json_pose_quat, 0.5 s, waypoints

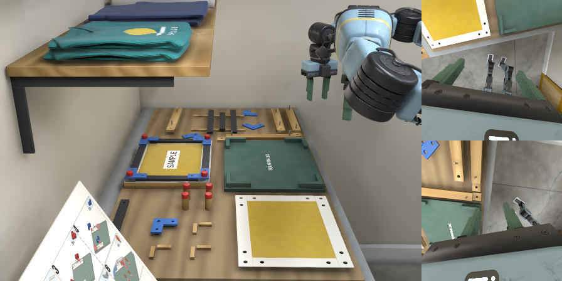R 578 -228 167, 0 1 -100, -71 -70 -1, 46. L 396 174 277, 0 0 -100, 0 -100 0, 110. Base. Camera 219 1311 655, 41 -83 -39, -90 -44 -1
{"right": {"position": [0.578, -0.228, 0.167], "rotation": [0.005, -0.922, 0.386, 0.002], "gripper": 0.046}, "left": {"position": [0.396, 0.174, 0.277], "rotation": [0.000, 1.000, 0.001, 0.000], "gripper": 0.110}, "base": [0.000, 0.000, 0.000]}

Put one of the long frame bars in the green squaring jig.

{"right": {"position": [0.656, -0.261, 0.076], "rotation": [0.005, -0.842, 0.539, -0.001]}, "left": {"position": [0.396, 0.174, 0.276]}}
